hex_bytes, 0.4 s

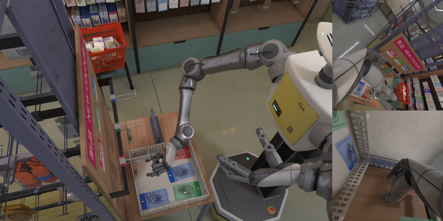R -80 1078 430, -91 36 -18, 12 -20 -97, 36, tips 13 15 134, 16 86 136, 7 47 80, -11 44 71. L 191 580 290, -45 19 88, 79 -38 48, 104, tips 9 10 133, 25 -112 135, 6 -113 135, -11 -113 131. Camera 1252, 0 82 57, 100 0 0

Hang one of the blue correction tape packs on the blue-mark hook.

AF99968918D2B82791A6D8008008008008008008008008008008008007FF7FE7FB800800800000800800800800800800800800800800800800
